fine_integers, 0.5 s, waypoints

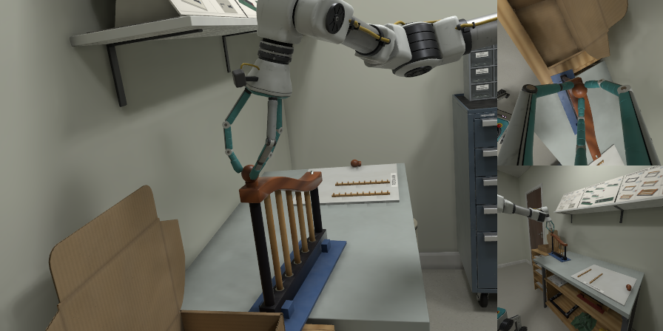R 788 -256 336, 32 -14 -94, 7 -98 17, 30, tips 0 -22 199, 18 7 199, -19 14 200. Base. Camera 948 562 560, -18 -95 -25, -96 22 -14
78829,-25595,33589,29443,1390,4704,2997,0,-2154,19862,1756,698,19916,-1900,1420,19962,0,0,0

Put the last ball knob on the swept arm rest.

78797,-25615,33442,29453,1374,4650,4560,0,-2920,19969,2518,1339,19920,-2517,1471,19964,-20,-14,1
